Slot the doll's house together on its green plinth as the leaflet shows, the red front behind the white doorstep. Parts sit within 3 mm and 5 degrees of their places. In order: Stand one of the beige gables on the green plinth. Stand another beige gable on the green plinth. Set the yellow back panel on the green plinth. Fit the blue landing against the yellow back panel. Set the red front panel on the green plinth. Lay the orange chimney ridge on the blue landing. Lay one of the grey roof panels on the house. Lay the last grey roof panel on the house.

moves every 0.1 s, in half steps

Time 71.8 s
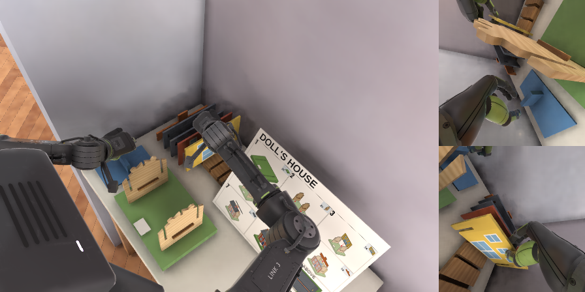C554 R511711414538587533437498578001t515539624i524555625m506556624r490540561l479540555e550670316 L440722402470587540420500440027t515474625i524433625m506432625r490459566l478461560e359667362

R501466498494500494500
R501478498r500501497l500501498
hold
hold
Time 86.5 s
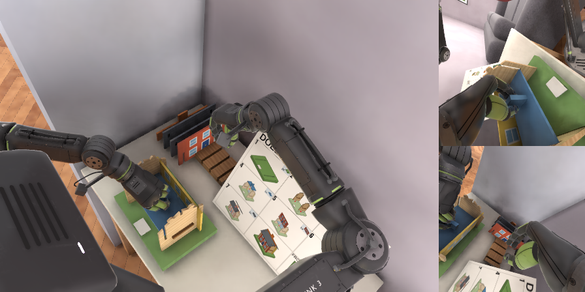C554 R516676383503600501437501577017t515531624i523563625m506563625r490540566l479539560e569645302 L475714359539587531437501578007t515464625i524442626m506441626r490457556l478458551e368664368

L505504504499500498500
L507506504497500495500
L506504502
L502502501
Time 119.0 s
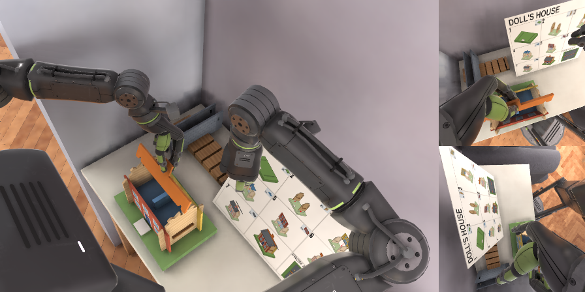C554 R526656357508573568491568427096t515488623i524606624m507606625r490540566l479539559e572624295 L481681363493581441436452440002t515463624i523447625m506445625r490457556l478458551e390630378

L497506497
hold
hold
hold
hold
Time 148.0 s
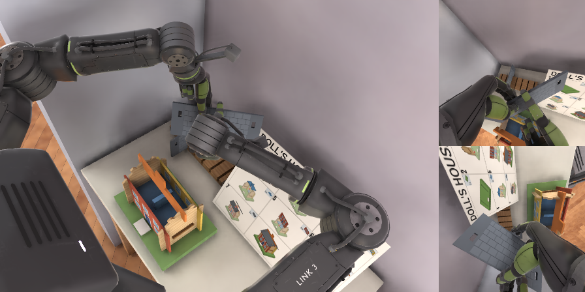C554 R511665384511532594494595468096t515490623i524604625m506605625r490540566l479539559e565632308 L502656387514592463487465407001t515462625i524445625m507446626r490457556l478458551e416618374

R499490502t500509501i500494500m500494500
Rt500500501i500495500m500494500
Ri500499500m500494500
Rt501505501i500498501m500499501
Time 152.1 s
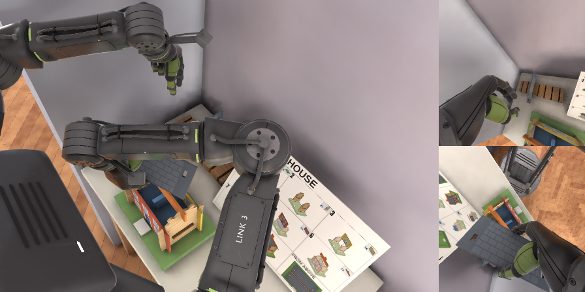C554 R470668357554550568470586460083t515499624i524599625m507596625r490543556l478542551e522614331 L484645398506599484489485402017t515469624i524437625m506437626r490460566l478461560e403610373

R453556461488532505500
R471578470488530505500e463560524
R486590477488528505500e476574522
R493586481491524503500e490582518
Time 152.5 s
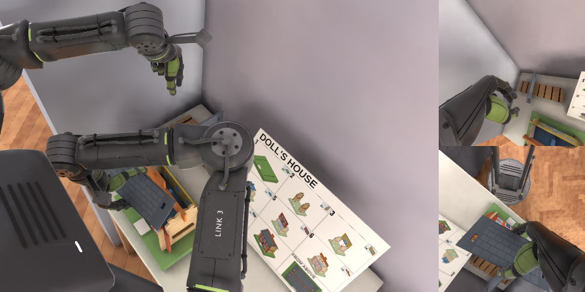C554 R463685350566557548458582461083t515499624i524599625m507596625r490543556l478542551e512624336 L484645398506598484489485402017t515469624i524437625m506437626r490460566l478461560e403611373

R499568489495518503500e498580512
R505548497498510501500e511570505
R506526500e512548502
R504508499499500502500
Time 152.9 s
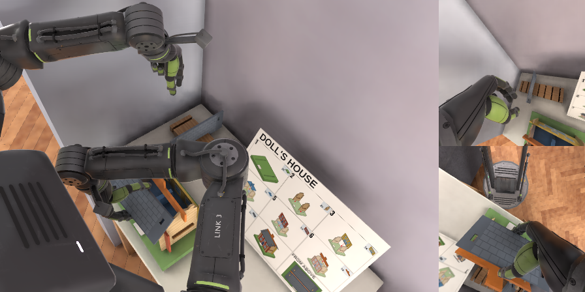C554 R463697349570559540454580462083t515499624i524599625m507596625r490543556l478542551e512639338 L484645398506598484489485402017t515469624i524437625m506437626r490460566l478461560e403611373

hold
hold
hold
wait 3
R504496495 L504498495
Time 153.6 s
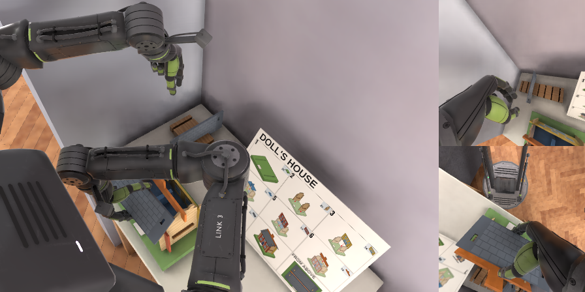C554 R463697349569560540454580462083t515499624i524599625m507596625r490543556l478542551e513640338 L484645398506598484489485402017t515469624i524437625m506437626r490460566l478461560e403610373

L506498495
R503498497
hold
hold
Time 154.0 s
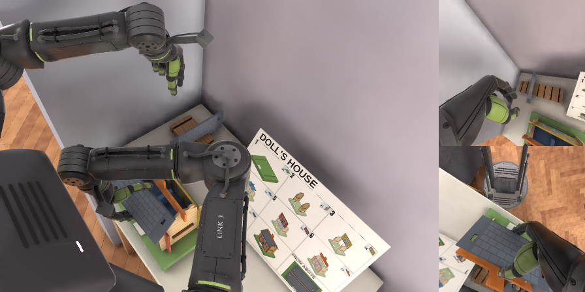C554 R464697349569560540454580462083t515499624i524599625m507596625r490543556l478542551e513640338 L485645398506598484489485402017t515469624i524437625m506437626r490460566l478461560e403610373

R503506503499506498500
R508512509497510495500
R510514509498510493500e498516499
R510514509499508496500e500522500
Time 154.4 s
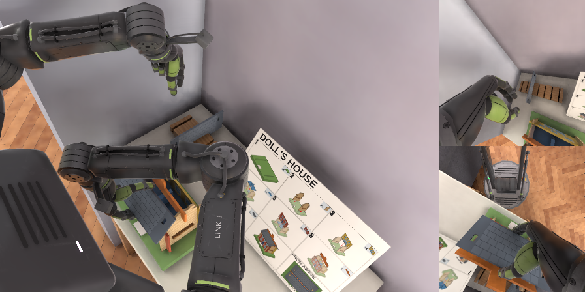C554 R465699351574558535454581463083t515499624i524599625m507596625r490543556l478542551e512642338 L485645398506598484489485402017t515469624i524437625m506437626r490460566l478461560e403610373

R508512507501504498500e502528499
R508508502501502498500e507526498
R506506502
R506508502
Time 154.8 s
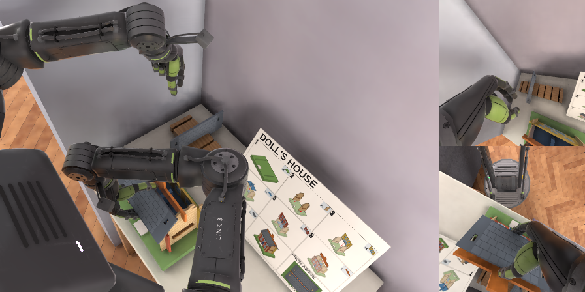C554 R467702352575557534454582464083t515499624i524599625m507596625r490543556l478542551e513646337 L485645398506599484489485402017t515469624i524437625m506437626r490460566l478461560e403610373

R504502499
hold
hold
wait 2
R501498496501500498500t501507501i499495501m500498500
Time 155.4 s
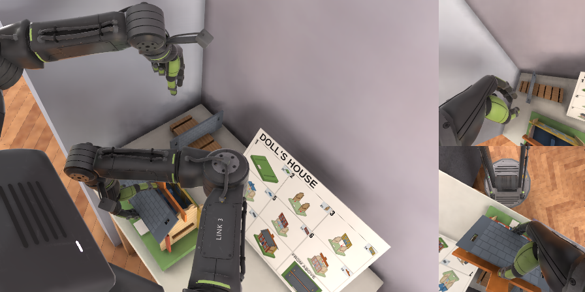C554 R467703352575557534455582464083t515499624i524599625m507596625r490543556l478542551e513646337 L485645398506598484489485402017t515469624i524437625m506437626r490460566l478461560e403610373

R499498496503500497500t499500500i500499500m500499500
R497498495506500495500t500498500i500502500m500502500
R497498495506500494500t500496500i500504500m500505500
R497496495507500492500t501492499i500506499m500509500r500499502l500499501
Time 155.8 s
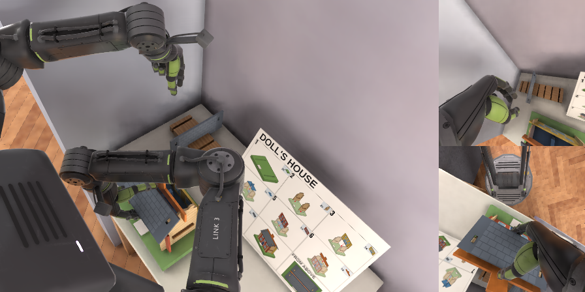C554 R467702352578552536458585467092t515495624i524604625m507600626r490543556l478542551e511646338 L485645398506598484489485402017t515469624i524437625m506437626r490460566l478461560e403610373

R497496495504500493500r500497503l501497503
R499498496503500497500t500496499i499500500m500503500r500498506l500498504
Ri500499501r500499504l500500505
Rl501499504
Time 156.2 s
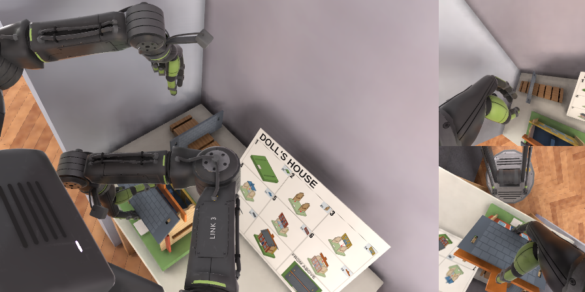C554 R466702352579549537460586469096t515489623i524604625m507605626r490540562l478540556e509645338 L485645398506598484489485402017t515469624i524437625m506437626r490460566l478461560e403610373

Rr500500502l501499504
Rr500500502
Rr500500502
Rr500500502l500500501
Rr500500502
hold
R501498498500498500500
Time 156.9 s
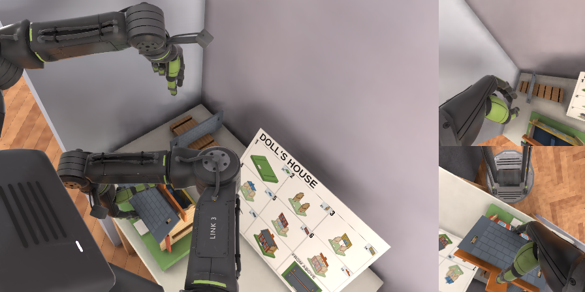C554 R466702352579549537460586469096t515489623i524604625m507605626r490540566l479539560e509645338 L485645398506598484489485402017t515469624i524437625m506437626r490460566l478461560e403610373

R502496501i500502499
hold
R502498499501500498500
hold
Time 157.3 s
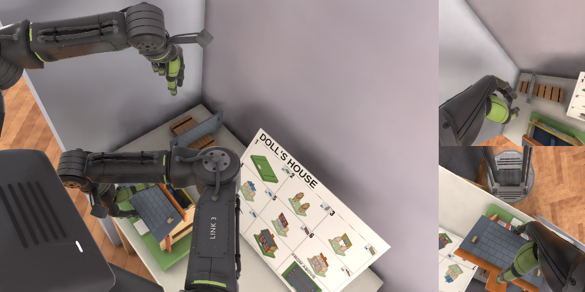C554 R467702352579549537461586468096t515489623i524603625m507605626r490540566l479539560e509645338 L485645398506598484489485402017t515469624i524437625m506437626r490460566l478461560e403610373

R501498496500500500500
Ri500503499
R502498499
Ri500504499
Ri500501500
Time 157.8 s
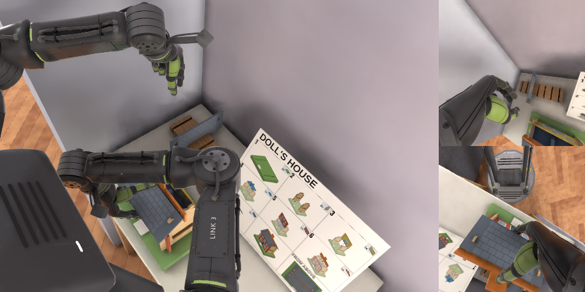C554 R467702352579549537461586468096t515489623i524605624m507605626r490540566l479539560e509645338 L485645398506598484489485402017t515469624i524437625m506437626r490460566l478461560e403610373

hold
hold
hold
Le504520507
Le507534512
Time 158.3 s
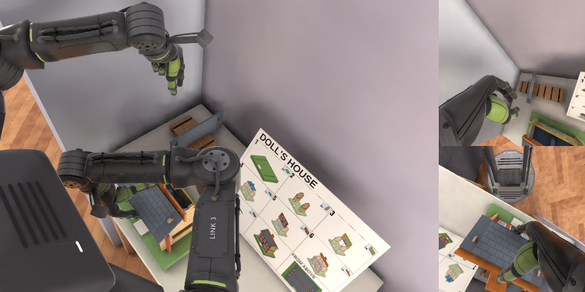C554 R467702352579549537461586468096t515489623i524604625m507605626r490540566l479539560e509645338 L485645398507599484489485402017t515469624i524437625m506437626r490460566l478461560e404612374

Rt500499500i500502500m500502500 L501512502502496501500
R499500496497500503500 L507550517504482501500
R496504493496500505500t500499500 L512586531506468500500
R496504493496500505500i500501500 L515600538509464499500
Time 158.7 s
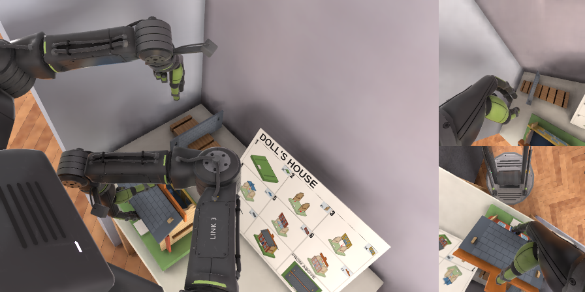C554 R466703351578551536459585467096t515488623i524606624m507606626r490540566l479539560e509646338 L486656402508599487502487401017t515469624i524437625m506437626r490460566l478461560e407619376

R495502494496500505500 L514600538509464499500
R495494494496502505500 L512598535509464499500
R493482489496502505500 L512598535509464499500
R486462483496502505500 L514598536509464499500
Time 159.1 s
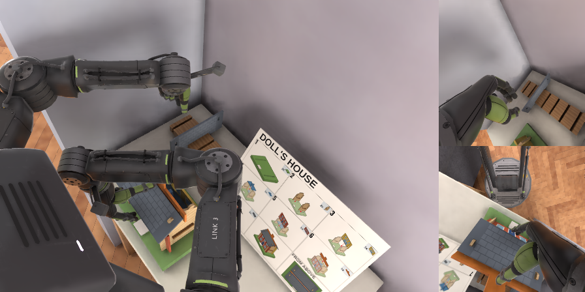C554 R465702350576555534456582465096t515488623i524606624m507606626r490540566l479539560e510646338 L489678412512599496529493405017t515469624i524437625m506437626r490460566l478461560e414631377

R485444481499508504500e493470502 L514598538509464499500
R498430485506526502500e502442501 L514600538509464499500
R516422490511542499500e512412495 L513596533509466499500
R528416496513552498500e518402489 L510584528509470499500
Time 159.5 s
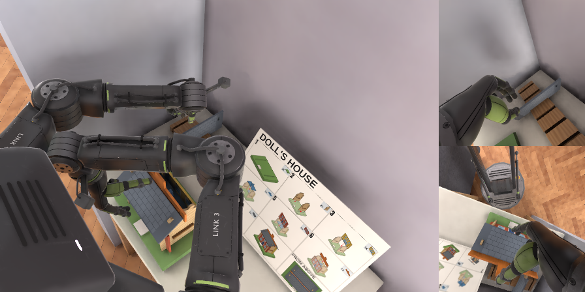C554 R464687347580556522449583476096t515488623i524606624m507607626r490540566l479539560e510634338 L492700421513599505554497416017t515469624i524437625m506437626r490460566l478461560e426643375

R534414498513558498500e527408481 L509572519506478500500
R536412498513560498500e529404473 L505552510504488499500
R540416500513560498500e530416470 L501538502502494501500
R548416506515560498500e541438469 L500516500
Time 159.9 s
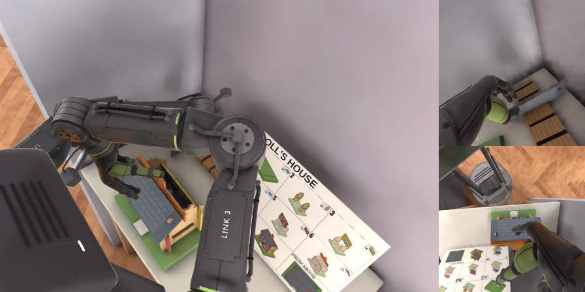C554 R472668346584554490447584509096t515488623i524606624m507607626r490540566l479539560e516613332 L494713424512599509563499422017t515469624i524437625m506437626r490460566l478461560e433651372

R558422516515558498500e545448468
R561436521513558498500e538438459
R556452523513558498500e521436458
R546466527514558496500e516458469
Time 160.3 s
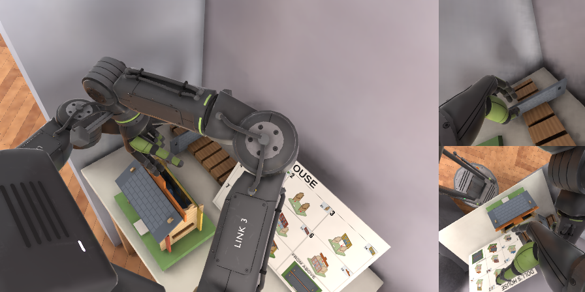C554 R484655350573556460459582540096t515488623i524606624m507607626r490540566l479539560e524600323 L494714424512599510563500423017t515469624i524437625m506437626r490460566l478461560e433652371

R538476526514558496500e514482483
R534482525515558498500e516492488
R532484525515560498500e516494490
R533484523515560498500
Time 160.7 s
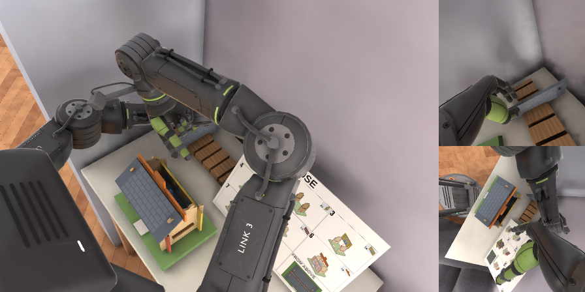C554 R491651354554560440480577560096t515488623i524606624m507607626r490540566l479539560e528597320 L494714424512599510563500423017t515469624i524437625m506437626r490460566l478461560e433652371

R533486521513558498500
R535488521513558498500
R536492519513558500500
R539498516510556501500e522500488
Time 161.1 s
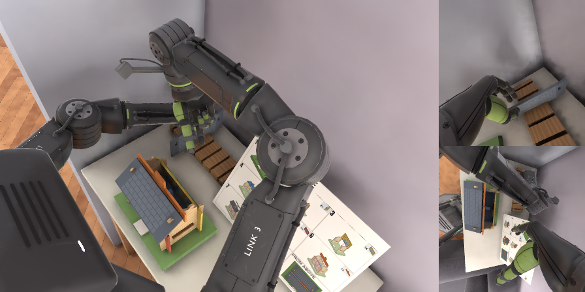C554 R498648360519567428516570570096t515488623i524606624m507607626r490540566l479539560e533596317 L494714424512599510563500423017t515469624i524437625m506437626r490460566l478461560e433652371

R540502514508556500500e522500488
R540504514508556502500e527504487
R540506514510556503500
R540506512510556503500
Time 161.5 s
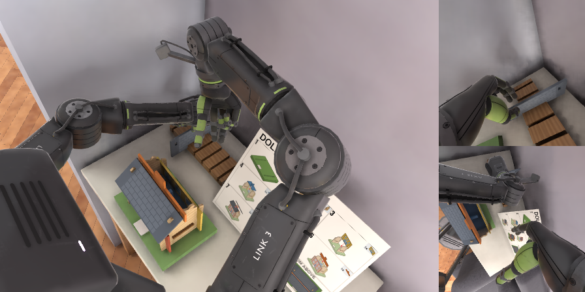C554 R506650364487572431543566561096t515488623i524606624m507607626r490540566l479539560e539597314 L494714424512599510563500423017t515469624i524437625m506437626r490460566l478461560e433652371

R541504510508556502500
R541506510508554502500
R541506510510556503500
R537506509510556503500
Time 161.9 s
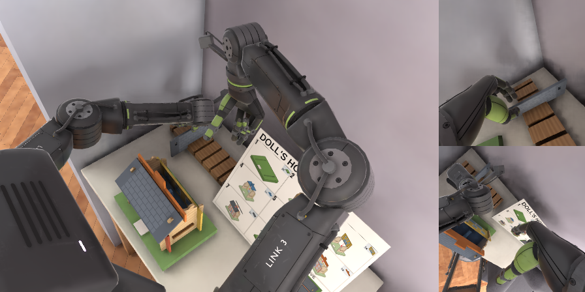C554 R515652367458575448564564541096t515488623i524606624m507607626r490540566l479539560e547598309 L494714424512599510563500423017t515469624i524437625m506437626r490460566l478461560e433652371

R537504509508556502500
R537504509507556504500
R537506509507556504500 L496498499
R535508509508556502500
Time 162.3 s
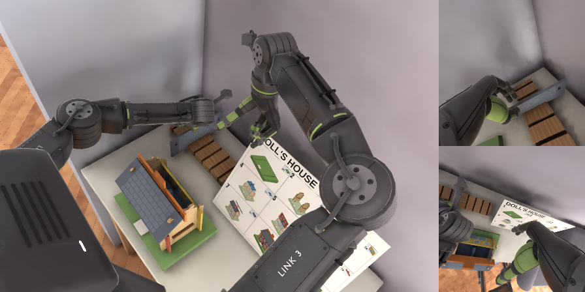C554 R523653371439575475575565514096t515488623i524606624m507607626r490540566l479539560e554600304 L494714424512599510563500423017t515469624i524437625m506437626r490460566l478461560e433652371

R533506508510556503500e518498474
R533504508510556503500
R533506508508556502500
R533506510508556502500e524514482
